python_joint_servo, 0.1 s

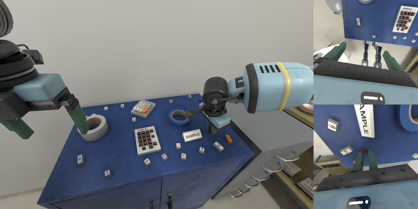R joints 141 42 -124 109 -89 82 -40, 495 -279 45, 7 -28 -96, 98 21 1, 15. L joints 151 47 -95 118 121 -97 72, 385 196 231, 0 0 -100, 0 -100 0, 110. Torso joints 414. Base. Camera 196 -10 433, 78 -8 -62, -11 -99 0
right.servo_j([2.469, 0.729, -2.156, 1.907, -1.545, 1.428, -0.691])
right.gripper.move(0.015)
left.servo_j([2.629, 0.825, -1.651, 2.062, 2.107, -1.698, 1.255])
left.gripper.move(0.110)
torso.move(0.414)
base.move(0.000, 0.000, 0.000)

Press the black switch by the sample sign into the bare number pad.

right.servo_j([2.505, 0.621, -2.115, 1.869, -1.449, 1.462, -0.637])
right.gripper.move(0.013)
left.servo_j([2.627, 0.827, -1.652, 2.062, 2.105, -1.697, 1.253])
